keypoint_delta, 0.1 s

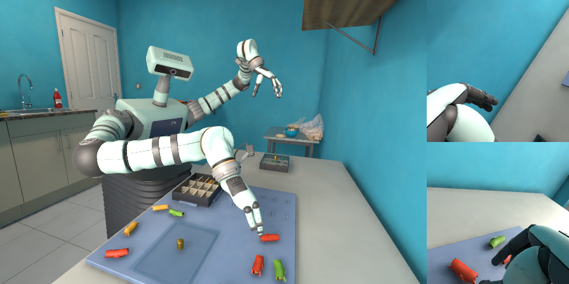R 95 277 389, 36 93 6, 17 0 -98, 14, tips 13 21 104, 13 58 106, 5 37 63. L 209 11 846, 0 100 0, -82 0 57, 81, tips 13 10 103, 18 -89 104, 3 -90 105. Camera 329, 0 24 97, 100 -2 0

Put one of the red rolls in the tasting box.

R508513502500501495499501504t500500500i500498500m500500500 L500500500
